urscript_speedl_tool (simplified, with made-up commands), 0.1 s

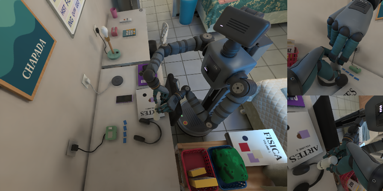R 5 757 381, -16 85 -50, 80 41 44, 25, tips 15 27 124, 23 68 125, 6 65 125, -10 43 56, -22 42 51. L -3 804 356, -89 44 -16, 11 53 84, 34, tips 14 -22 124, 24 -70 125, 6 -73 125, -10 -43 56, -22 -42 51. Camera 1739, -10 87 49, 99 12 0

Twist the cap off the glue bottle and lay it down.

right: speedl(in_tool([0.007, 0.002, -0.006, 0.02, -0.01, -1.96]), a=5)
right: rq_move(228)
right: set_thumb([0.000, 0.000, 0.000])
right: set_index([0.000, 0.000, 0.000])
right: set_middle([0.000, 0.000, 0.000])
right: set_ring([0.000, 0.000, 0.000])
right: set_little([0.000, 0.000, 0.000])
left: speedl(in_tool([0.000, 0.000, 0.000, 0.00, 0.00, 0.00]), a=5)
left: rq_move(203)
left: set_thumb([0.000, 0.000, 0.000])
left: set_index([0.000, 0.000, 0.000])
left: set_middle([0.000, 0.000, 0.000])
left: set_ring([0.000, 0.000, 0.000])
left: set_little([0.000, 0.000, 0.000])
